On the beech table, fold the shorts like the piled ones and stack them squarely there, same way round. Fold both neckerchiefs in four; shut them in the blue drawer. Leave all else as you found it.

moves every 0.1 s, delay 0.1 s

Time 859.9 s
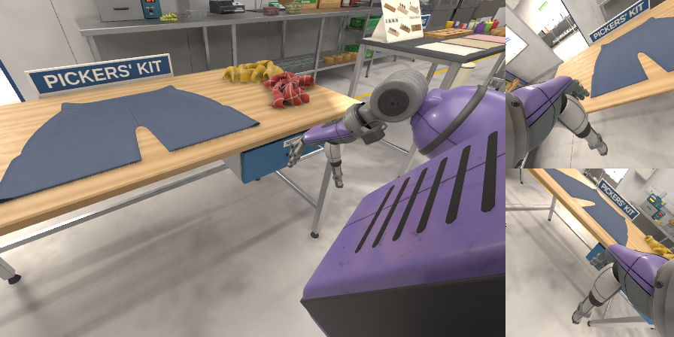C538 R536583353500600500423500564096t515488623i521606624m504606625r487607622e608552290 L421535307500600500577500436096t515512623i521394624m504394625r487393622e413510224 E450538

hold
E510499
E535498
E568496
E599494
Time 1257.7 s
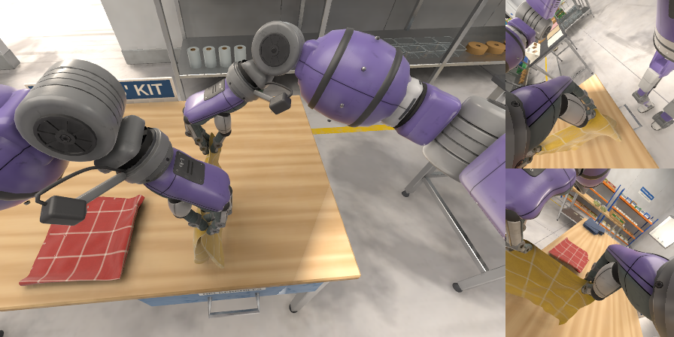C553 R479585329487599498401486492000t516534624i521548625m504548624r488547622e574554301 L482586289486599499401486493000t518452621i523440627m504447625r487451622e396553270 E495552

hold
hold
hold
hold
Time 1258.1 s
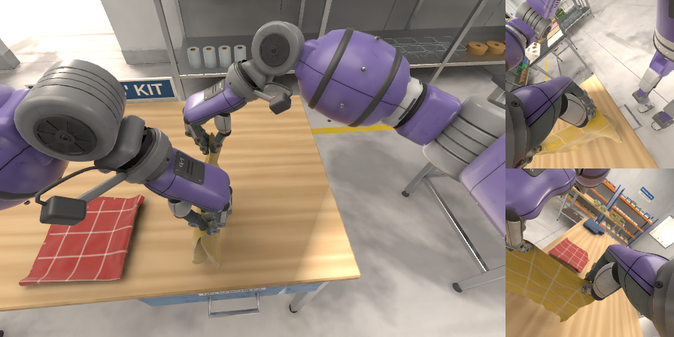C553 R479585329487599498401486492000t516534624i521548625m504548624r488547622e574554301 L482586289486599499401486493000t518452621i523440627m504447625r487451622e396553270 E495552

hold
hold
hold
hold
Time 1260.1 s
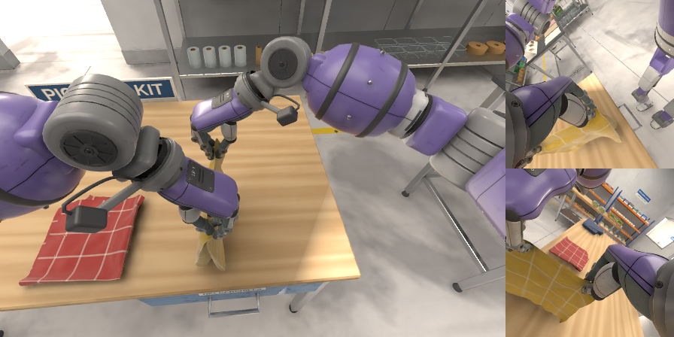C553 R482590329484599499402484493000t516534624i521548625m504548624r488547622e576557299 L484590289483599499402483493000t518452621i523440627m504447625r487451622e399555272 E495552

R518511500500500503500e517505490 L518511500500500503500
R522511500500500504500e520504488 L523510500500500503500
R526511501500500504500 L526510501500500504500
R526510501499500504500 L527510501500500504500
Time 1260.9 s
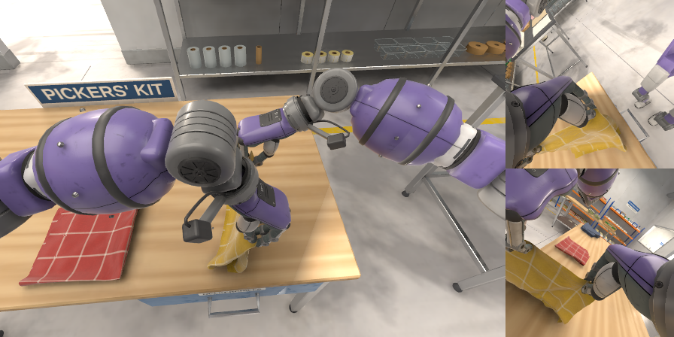C553 R500599329473596499404473493000t516534624i521548625m504548624r488547622e591562288 L503600289473596498404473493000t518452621i523440627m504447625r487451622e419561285 E495552

R520518501500500503500 L520517501500500503500
R519520501499500503500 L519519501500500503500
R519519501500500503500 L519520500500500503500
R519520501500500503500 L519520500500500503500
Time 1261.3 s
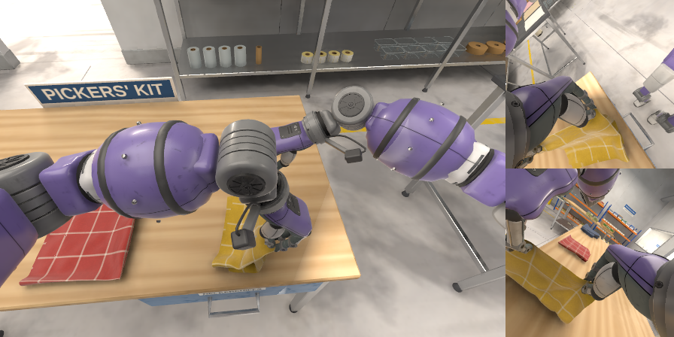C553 R508607330468595498405468494000t516534624i521548625m504548624r488547622e596565283 L511607290468595498405468494000t518452621i523440627m504447625r487451622e429564288 E495552

R519520501500500503500 L519519501500500503500
R519520502500500504500 L519520501500500503500
R519521502500500504500 L519520501500500503500
R518521501499500504500 L518521501500500503500
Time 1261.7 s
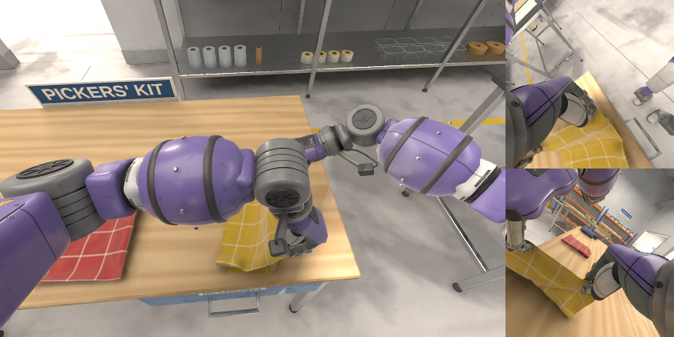C553 R516615330463593498407463494000t516534624i521548625m504548624r488547622e598569278 L519616290464593497407463494000t518452620i523440627m504447625r487451622e439568289 E495552

R517520501500500503500 L518520501500500503500
R517520501500500503500 L517520501500500504500
R517520502500500504500 L517520501500500504500
R518521502500500504500e497506498 L518521501500500503500
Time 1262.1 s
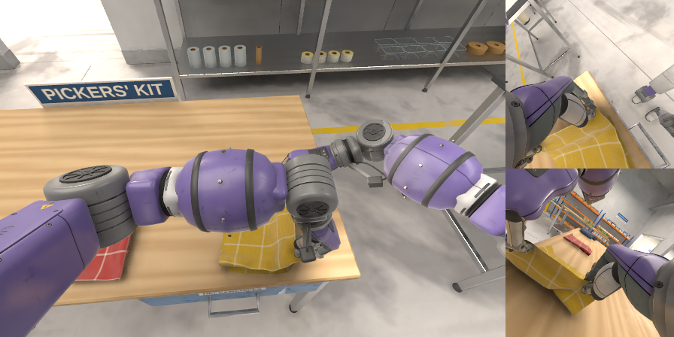C553 R523624330459591498409458494000t516534624i521548625m504548624r488547622e598573274 L526624291458591497409458494000t518452620i523440627m504447625r487451622e449571289 E495552

R517521501500500503500 L518520501500500503500
R517519501500500503500 L517519501501500503500
R515518501499500503500 L516517501501500503500
R514516502500500503500 L514515501500500503500
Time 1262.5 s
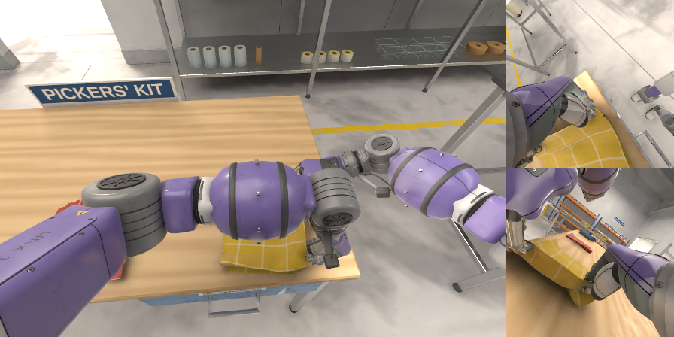C553 R530632331454589497412453494000t516534624i521548625m504548624r488547622e597576273 L533632291454589497412454494000t518452620i523440627m504447625r487451622e459573287 E495552

R511513501500500502500 L512512501
R510511501500500502500 L510511500500500501500
R508509501 L508509500500500501500
R506507500500500501500 L506507500500500501500
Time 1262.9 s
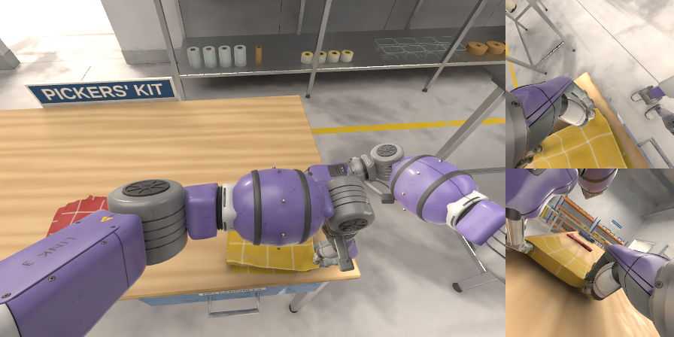C553 R534637331451587497413451494000t516534624i521548625m503548624r488547622e594578273 L537637291451587497413451494000t518452620i523440627m504447625r487451622e467574285 E495552

hold
hold
R500500501
hold
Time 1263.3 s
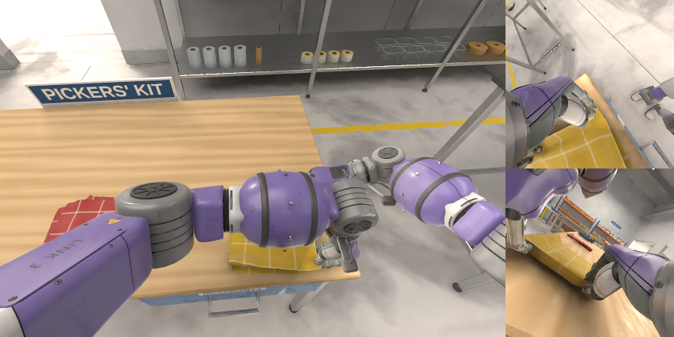C553 R536639331450586497414450494000t516534624i521548625m503548624r488547622e593579273 L539639291450587497414450494000t518452620i523440627m504447625r487451622e469574284 E495552

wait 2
Rt504539480 Li496528487
Rt503530487i498485492m501496497r499505501 Lt500484491i497520491m500506496r500496500
Rt500510496i500504499m501509500r499514501 Lt498504500i498506496m500495499r500492500
Rt499495500i500516500m501513500r499517500 Lt497519503i498495498m500488500r500482501
Rt499491501i499518501m500515501r501511499 Lt496523504i497494499m500487500r500487500
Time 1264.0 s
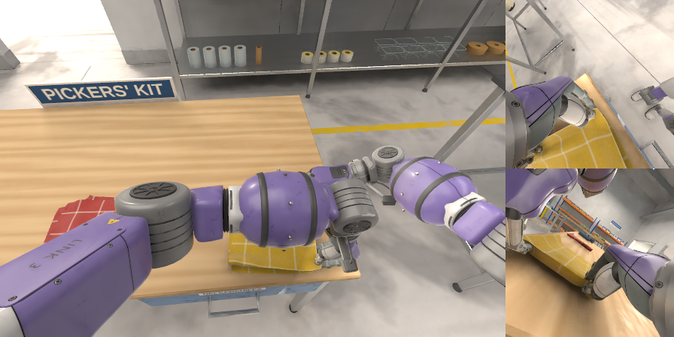C553 R536639331450586497414450494000t516534624i522549625m504549624r487549622e593579274 L539639291450587497413450494000t518452620i524440627m504446625r487449622e469574284 E495552

Rt499488501i499515500m500512501r501508499 Lt498520504i499492501m500491501r500491500
Rt500495501i500505500m500506501 Lt500507502m500497501
Rt500499500 Li500499500
Lm500501500
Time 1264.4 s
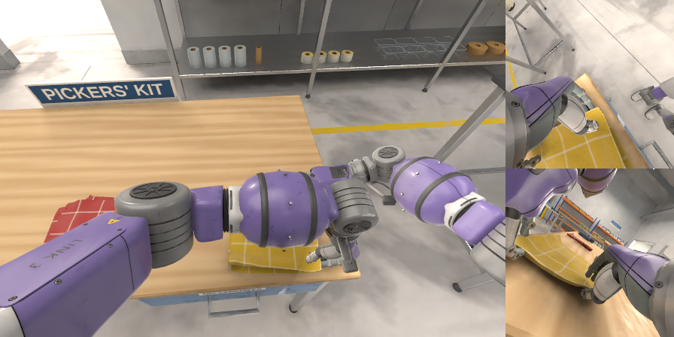C553 R536639331450586497414450494026t515526624i521568625m504567625r488566621e593579274 L539639291450587497413450494027t515475625i521433625m504433625r487433622e469575284 E495552

hold
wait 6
R508496500500500499500 L508496501
R516491501500500498500 L516491501500500498500
R520488502500500498500 L520488501
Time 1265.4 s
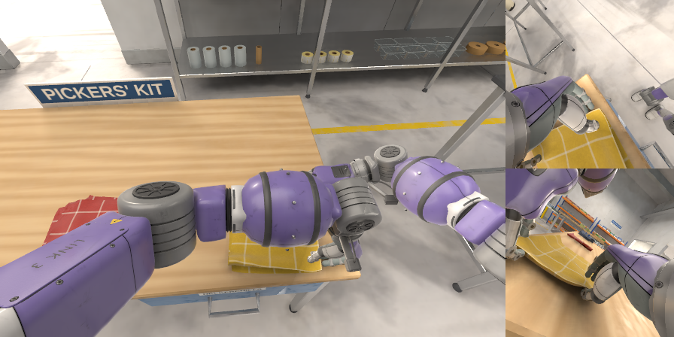C553 R538638331451587497413451494025t515527624i521567625m504567625r488567621e593578273 L541638292451587497413450494025t515473625i521433625m504434625r487433622e470574284 E495552

R518489501500500498500 L518489501500500498500
R511493501 L512493501
hold
hold
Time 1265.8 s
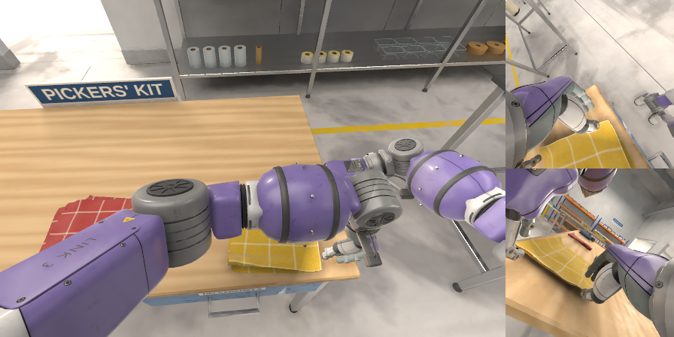C553 R544634332453588497412453494025t515527624i521567625m504567625r488567621e597575273 L547634292453588497412453494025t515473625i521433625m504434625r487433622e476572284 E495552

hold
R501493499500501499500t500497500i500503500m500503500r500504500 L498493501501499498500t500502499i500498500m500498500r500498500
R503486499500503497500t500491500i500509500m500508500r500509500 L497486503501497496500t500507499i500492500m500492500r500492500
R505479499500505496500t500486500i500514500m500513500r500513500e520485491 L494479504501496494500t500513500i500487500m500487500r500488500
R505475499500506496500t500485500i500514500m500514500r500514500e522482490 L492475505501496494500t500515500i500485500m500485500r500487500
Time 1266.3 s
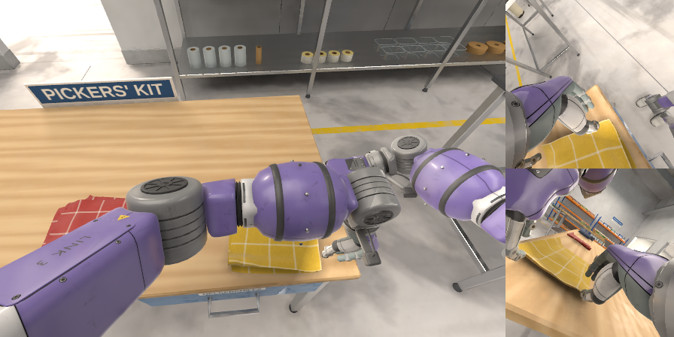C553 R545631332455589498411454496031t515524624i521570625m504570626r488571621e600574271 L547631293455589497411455492030t515476624i521431625m504431625r487430622e473572285 E495552

R506473499500507495500t500490500e523480488 L490474507501495493500r500490500
R507475498500509494500 L486476509501493491500
R507480498499511495500 L480481510502491491500e464499505
R507484498499513497500 L474484511504489491500e459500503
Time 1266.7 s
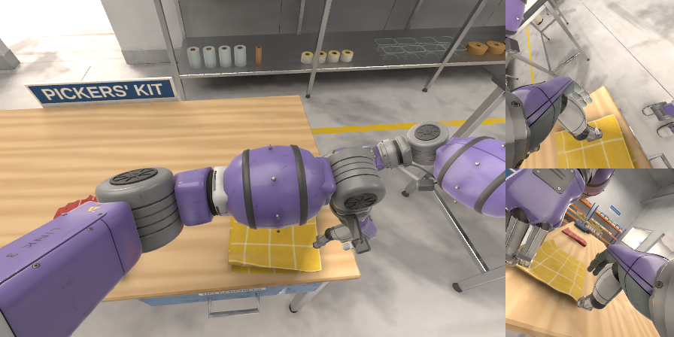C553 R548621331462592503408462505059t515510624i521584625m504584626r488584621e610565266 L543621295466594495407466484058t515490624i521416625m504416625r487416622e463571288 E495552

R507488497499514499500 L469487510505488491500e455503498
R507490497499515499500 L464489510505488491500
R506491498499515498500 L458489511504488491500
R506492498499515497500 L455491510504488491500
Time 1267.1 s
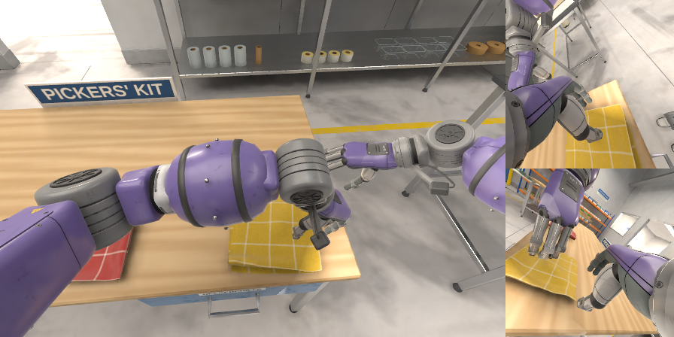C553 R551615331466594508410465525060t515509624i521584625m504584625r488584621e617558259 L531615300480598497408480467059t515490624i521416625m504416625r487416622e444572287 E495552

R506493498499515497500 L452493510504487491500
R506494498499515498500 L451493509505487491500
R505495498499515498500 L452494509505488491500
R505496498499515498500 L451494509505488491500
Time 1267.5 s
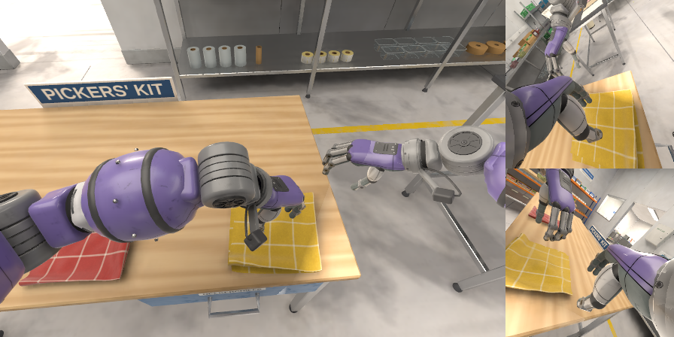C553 R554612330472595514416469545060t515509624i521584625m504584625r488584621e622550254 L511611304494600502414496449059t515490624i521416625m504416625r487416622e420573278 E495552

R505495499499515498500 L452495509504488492500e452488464
R505496499499515498500 L453496509504488492500
R505496498499515498500 L456496509505488491500
R504497498500514499500 L460496509505488492500
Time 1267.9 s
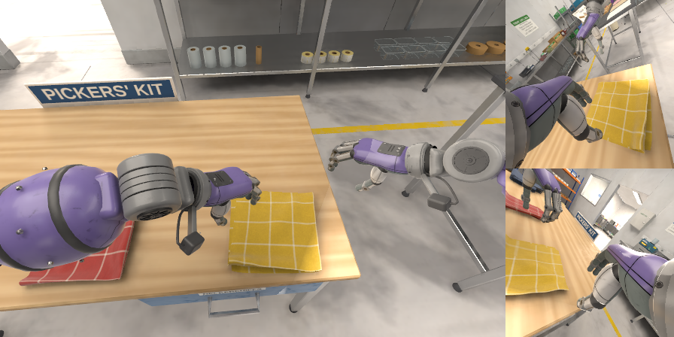C553 R556610330479596518427472563060t515509624i521584625m504584625r488585621e624544251 L491609308506599509425510435059t515490624i521416625m504416625r487416622e400569262 E495552

R505496498502515501500 L462496509507488493500
R505497498503514502500 L465496508508488494500
R505497498504514502500 L466496508508487495500
R505497499504515502500 L467496509508487495500
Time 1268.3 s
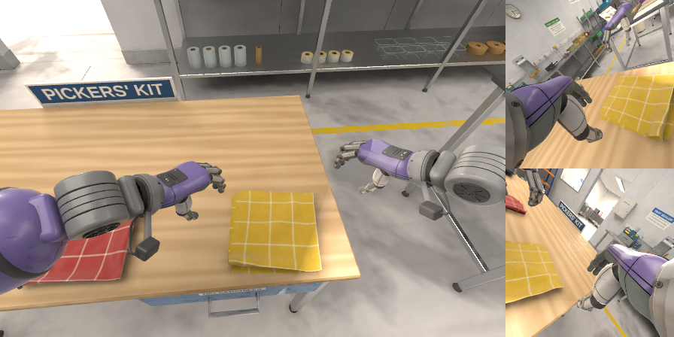C553 R558609329483596524441471576060t515509624i521584625m504584625r488585621e625541248 L476607312515597520439525425059t515490624i521416625m504416625r487416622e388564247 E495552

R505498499505515503500 L466497509509487495500
R504498499505514503500 L468498508509488496500
R504498499504514503500 L471498507508488496500
R504498500504512502500 L474498507507489496500
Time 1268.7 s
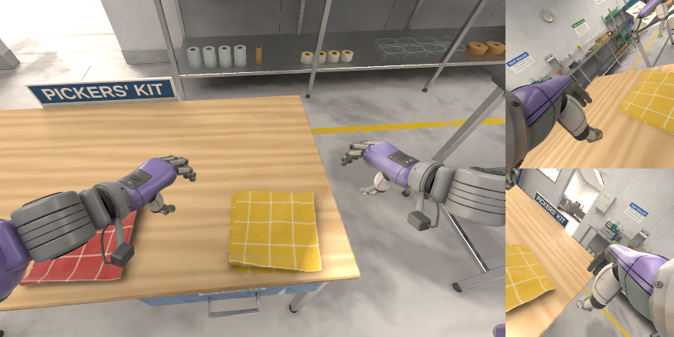C553 R560608328485593533459464584060t515509624i521584625m504584625r488585621e626542244 L462606316516592534455538419059t515490624i521416625m504416625r487416622e383560235 E495552

R503499500503510501500 L478499506506491496500e497496486
R502500499503509501500e499511494 L482500505505493497500
R502500499502507501500 L486500504504494498500
R501500499502505501500 L490500503503495499500
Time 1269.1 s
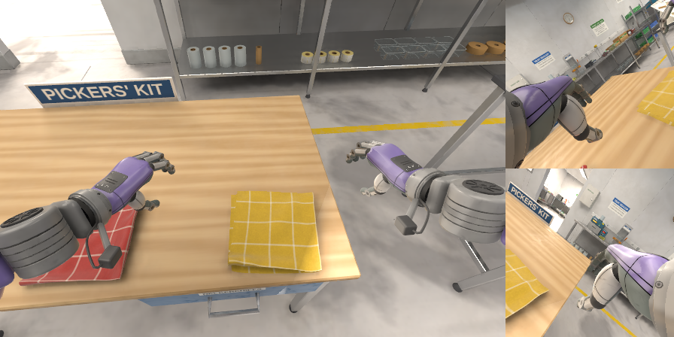C553 R561607328488591539474459587060t515509624i521584625m504584625r488585621e626545242 L452605319516588544469547418059t515490624i521416625m504416625r487416622e382559228 E495552

L494499502502497499500
R501500500500501500500 L498500501
hold
R500500500
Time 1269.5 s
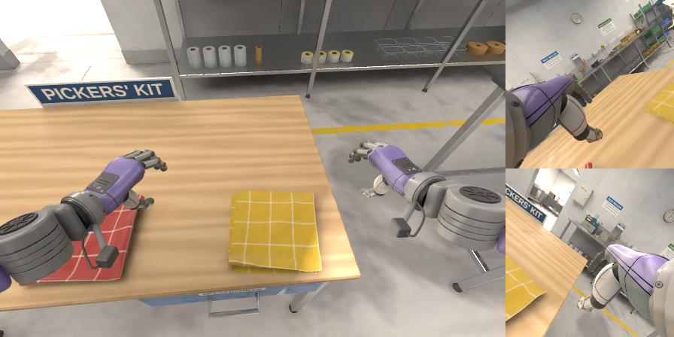C553 R562607328489590542478457588060t515509624i521584625m504584625r488585621e626546241 L449604320516586548473550418059t515490624i521416625m504416625r487416622e382559226 E495552

hold
B498502500
B495505500
B492510500
B488515500
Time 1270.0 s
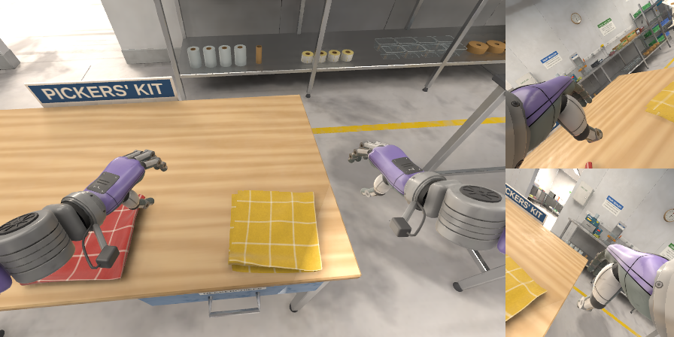C553 R562607328489591541478458588060t515509624i521584625m504584625r488585621e625546241 L449604320515587548473550418059t515490624i521416625m504416625r487416622e382559226 E495552

B485519500
B481523500
B478527500
B475530500
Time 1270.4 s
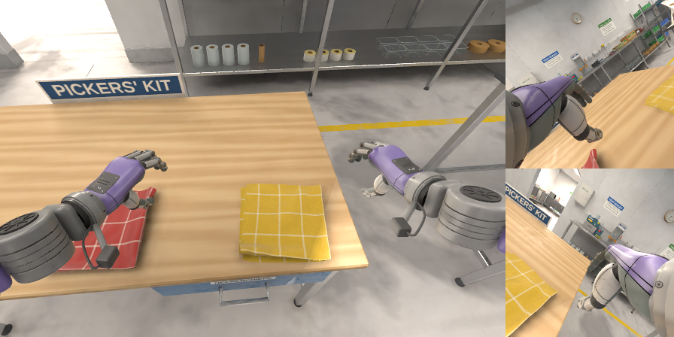C553 R562607328489591541478458588060t515509624i521584625m504584625r488585621e625546241 L449604320515587548473550418059t515490624i521416625m504416625r487416622e382559226 E495552

B473533500
B472534500
B470537500
B470538500
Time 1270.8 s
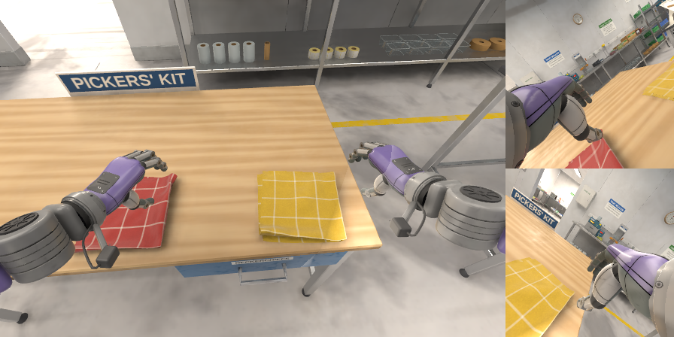C553 R562607328489591541478457588060t515509624i521584625m504584625r488585621e624546239 L449604320516586548473550418059t515490624i521416625m504416625r487416622e380559224 E495552

B468539500
B469538500
B468538500
B470537500
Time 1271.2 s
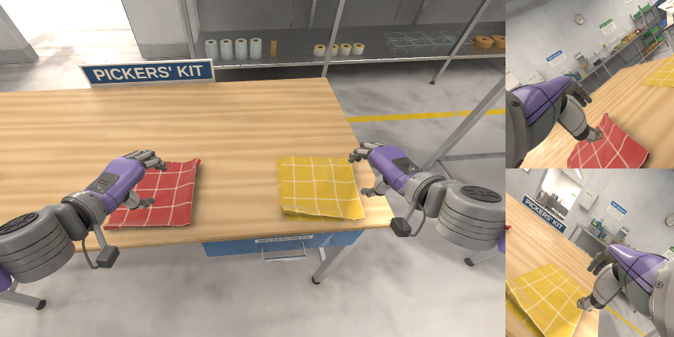C553 R562607328490591541478458588060t515509624i521584625m504584625r488585621e626546241 L449604320516586548473550418059t515490624i521416625m504416625r487416622e382559226 E495552

B470536500
B472535500
B473533500
B476530500
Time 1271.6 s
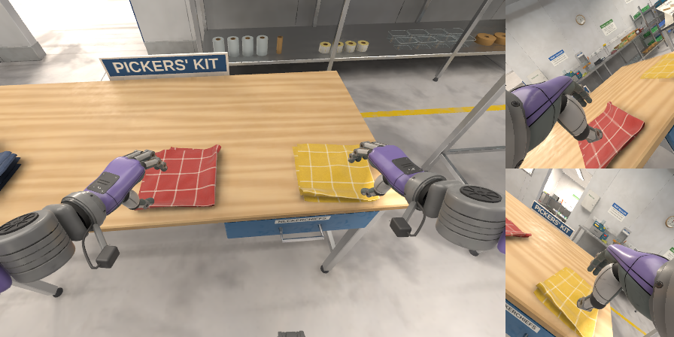C553 R562607328490591541478457588060t515509624i521584625m504584625r488585621e626546241 L449604320516586548473550418059t515490624i521416625m504416625r487416622e382559226 E495552

B479526500
B481523500
B484519500
B487516500
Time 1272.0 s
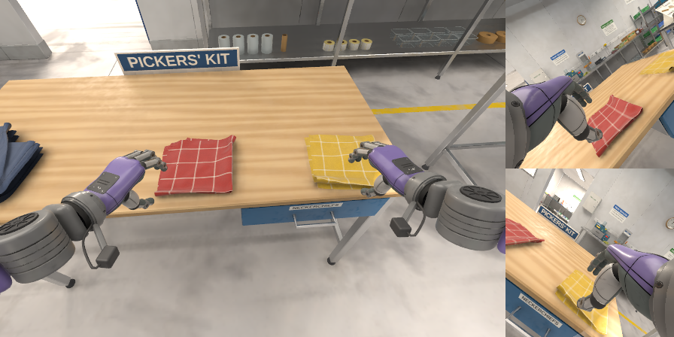C552 R562607328490590541478457588060t515509624i521584625m504584625r488585621e626546241 L449604320516586548473550418059t515490624i521416625m504416625r487416622e382559226 E495552

B491511500
B496506500
hold
hold
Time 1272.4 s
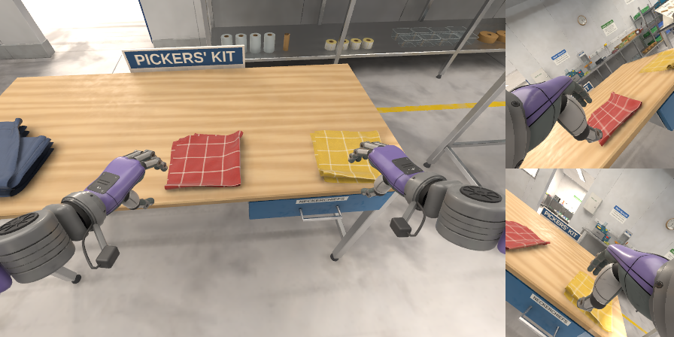C552 R562607328490590541478457588060t515509624i521584625m504584625r488585621e626546241 L450604320516586548473550418059t515490624i521416625m504416625r487416622e382559226 E495552

hold
hold
hold
hold
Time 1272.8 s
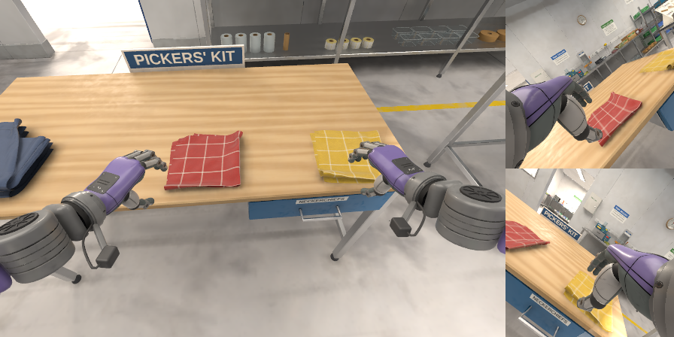C553 R562607328490591541478458588060t515509624i521584625m504584625r488585621e625546241 L449604320516586548473550418059t515490624i521416625m504416625r487416622e382559226 E495552

R499508495502501500500t500503500i500498500m500498500r500498500
R497518490504502501500t500509500i500492500m500493500r500493500
R494531485507503501500t500513500i500488500m500488500r500488500
R493539484509504502500t500506500i500497500m500499500r500494500
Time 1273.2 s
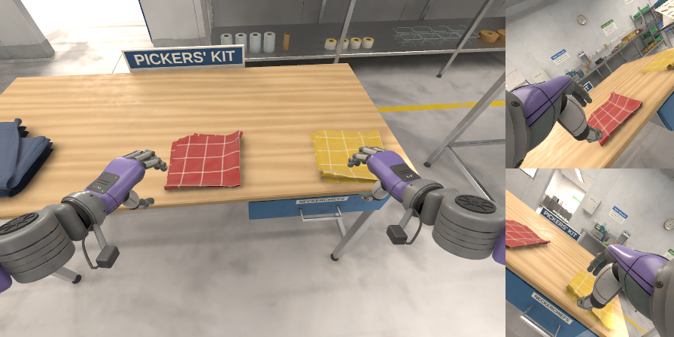C553 R561610326490589544479455587054t515512624i521581625m504582626r488582621e625550239 L449604320516586548473550418059t515490624i521416625m504416625r487416622e382559226 E495552

R492543485510505502500t501517497i500491499m500496499r500495500
R492544487510505502500t500501500i500497500m500496500r500497500e466554461
R494545491510505501500t500505499i500496499m500496499e460550464
R495546494510504501500t501517495i499489498m500492498e456545470
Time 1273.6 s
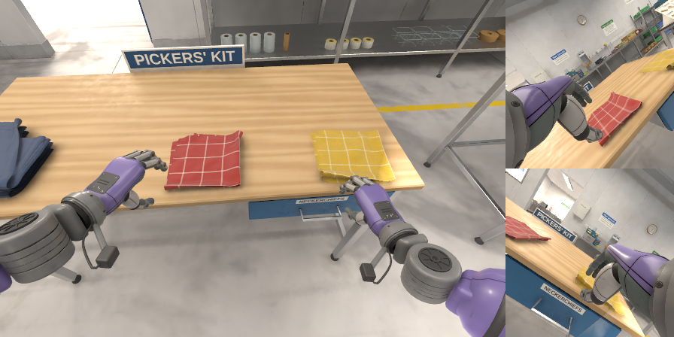C553 R558627321491582556486443581031t515527623i521571625m504574625r488573621e614572224 L449604320516586548473550418059t515490624i521416625m504416625r487416622e382559226 E495552

R496546497508504501500t500501500i500499500m500499500e461536484
R495544502506503501500t501508499i500495500m500496500
R494544507505502500500t499487503i500506501m500502501
R494541511505502500500i500505501
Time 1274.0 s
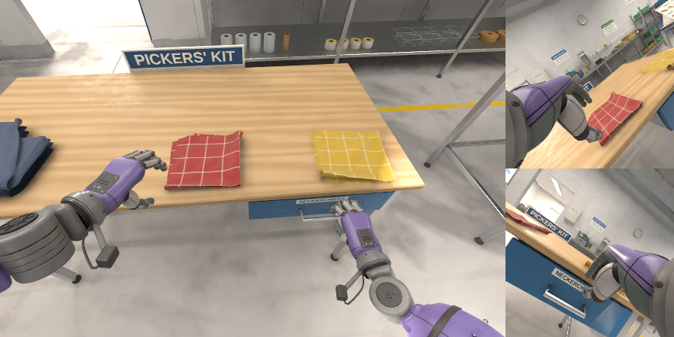C552 R556646320493575566492434575021t515532622i521567624m504570625r488572621e598588217 L449604320516586548473550418059t515490624i521416625m504416625r487416622e382559226 E495552

R494533511504501500500i500505501
R495524509503501500500
R498512505
R500505501
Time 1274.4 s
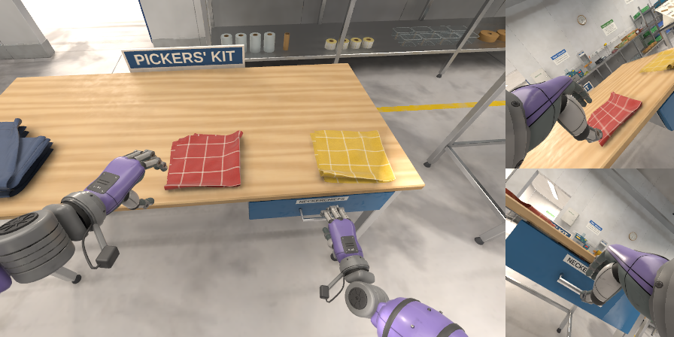C553 R554660324494571571493429570033t515523624i521571625m504571625r488572621e590596226 L449604320515586548473550418059t515490624i521416625m504416625r487416622e382559226 E495552

hold
hold
hold
R500502502
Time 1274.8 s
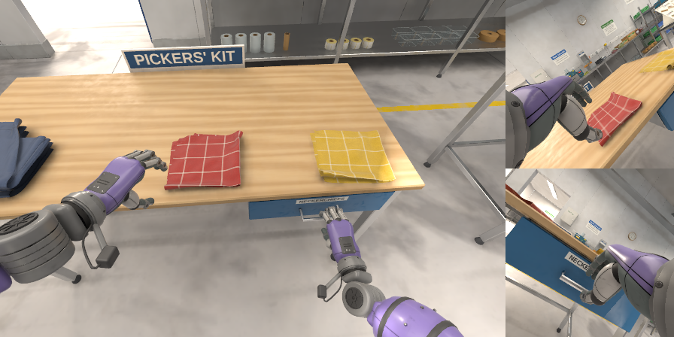C553 R554662325494571571494429570034t515522624i521571625m504571625r488572621e589596227 L449604320516586548473550418059t515490624i521416625m504416625r487416622e382559226 E495552

R500504503
R500505503
R500505503
R499505503
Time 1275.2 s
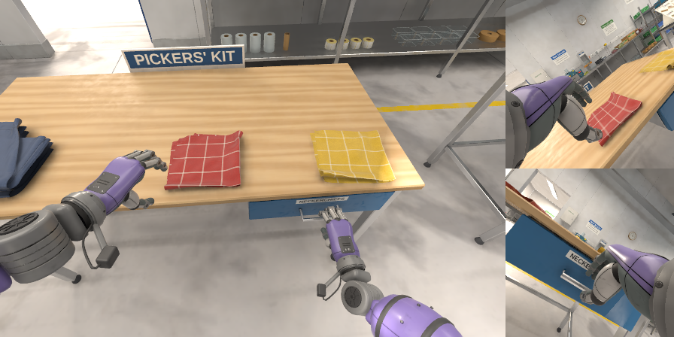C553 R554663325494571571494429570034t515522624i521571625m504571625r488572621e588597228 L449604320516586548473550418059t515490624i521416625m504416625r487416622e382559226 E495552

R499505503
R500505503
R501504504
R500504504
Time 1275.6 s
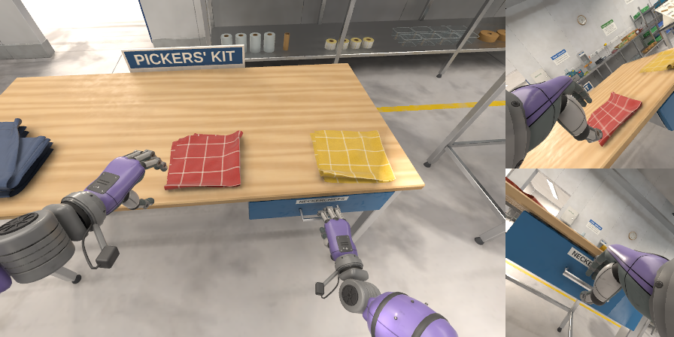C553 R554665327494571571494429570034t515522624i521571625m504571625r488572621e587597230 L449604320516586548473550418059t515490624i521416625m504416625r487416622e382559226 E495552

R499505503
R499505503
R500504504
R500504504
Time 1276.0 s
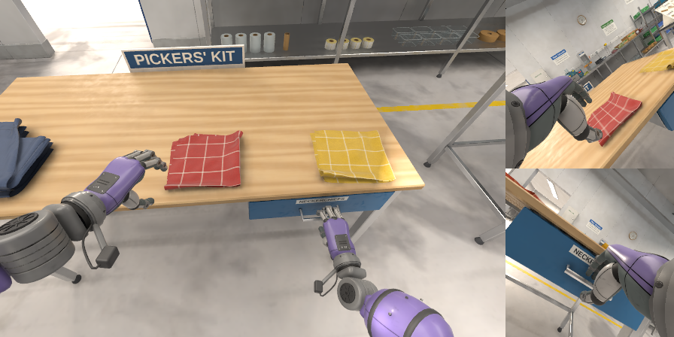C553 R553667328494571571494429570034t515522624i521571625m504571625r488572621e585598232 L449604320516586548473550418059t515490624i521416625m504416625r487416622e382559226 E495552

R500505504
R500504504
R500504504
R499504504
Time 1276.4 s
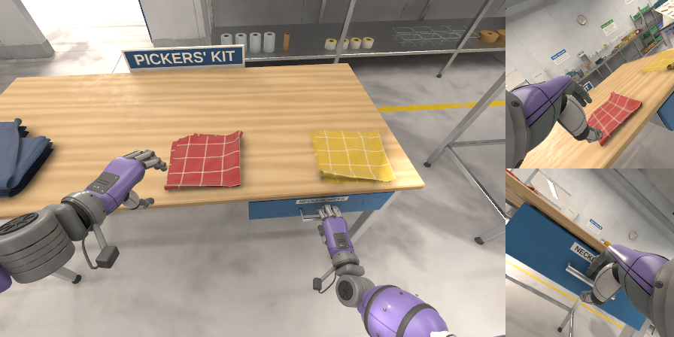C553 R554669330494571571494429570034t515522624i521571625m504571625r488572621e584599235 L449604320516586548473550418059t515490624i521416625m504416625r487416622e382559226 E495552

R499504505
R500503505
R500503503
hold
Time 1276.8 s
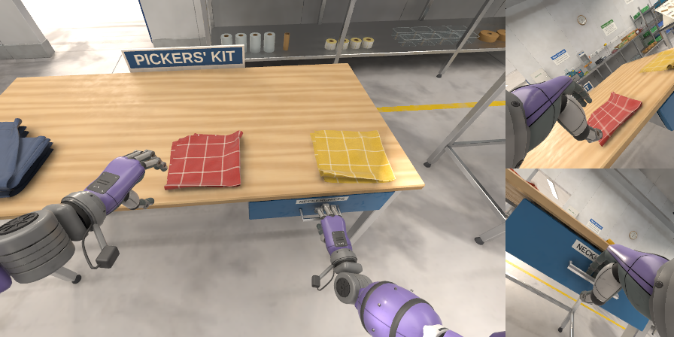C553 R553671332494571571494429570034t515522624i521571625m504571625r488572621e582599237 L449604320516586548473550418059t515490624i521416625m504416625r487416622e382559226 E495552

hold
Rt500501500i500499500
Rt500505500i500495500m500496500r500496500
hold
Rt500505500i500495500m500496500r500496500
Rt500504500i500495500m500496500r500496500
